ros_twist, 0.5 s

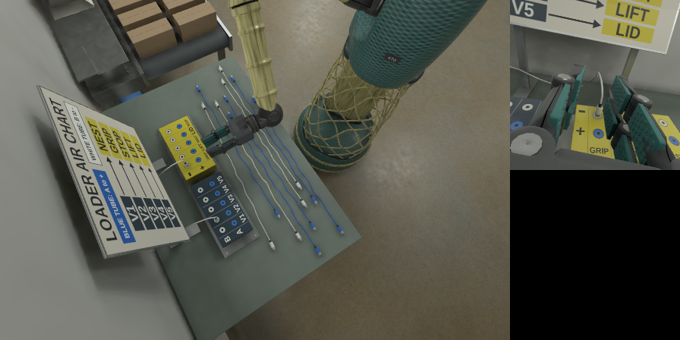R 835 -439 1009, 80 -58 -17, -60 -80 -9, 34. Base. Camera 1116 -165 1809, -32 -12 -94, -45 89 4

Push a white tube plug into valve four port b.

twist: {linear: {x: 0.101, y: 0.194, z: -0.024}, angular: {x: 0.92, y: 0.35, z: -0.53}}
gripper: {position: 0.034}
cmd_vel: {linear: {x: 0.000, y: 0.000}, angular: {z: 0.000}}
